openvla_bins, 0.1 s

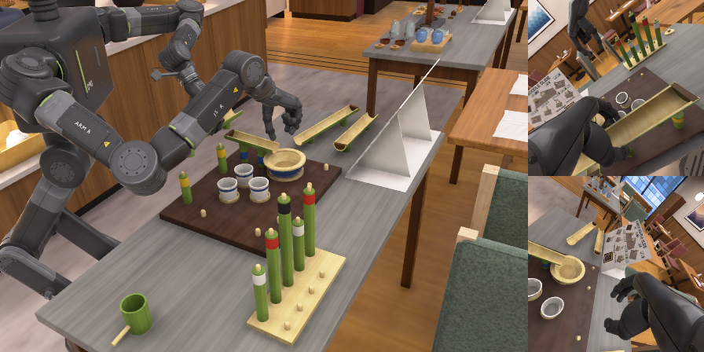R 43 -110 1150, 7 84 54, 78 -38 49, 37, tips 15 21 125, 24 73 126, 6 73 125, -10 40 66, -21 39 60. L -169 -139 1349, 2 87 49, -85 -24 47, 42, tips 15 -15 124, 23 -72 125, 6 -72 125, -10 -42 56, -22 -41 51. Base. Camera 801, -6 -84 -54

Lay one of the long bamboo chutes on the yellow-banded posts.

128 128 128 128 128 128 99 128 128 128 128 128 128 128 128 128 128 128 128 128 128 128 124 135 123 128 128 128 73 128 128 128 128 128 128 128 128 128 128 128 128 128 128 128 128 128 128
